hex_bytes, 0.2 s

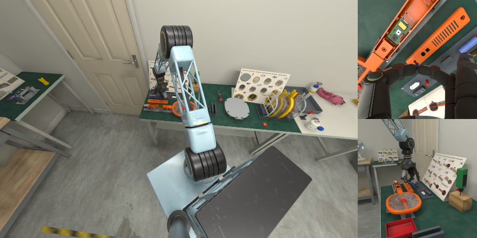R -155 832 833, 1 100 -1, -58 2 82, 2, tips 0 -14 158, 30 103 173, 0 11 160, -30 95 176. Camera 913, 0 82 57, 100 0 0

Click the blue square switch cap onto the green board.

91F71A7DD811801B10FFF800800800800800800800800800800800800
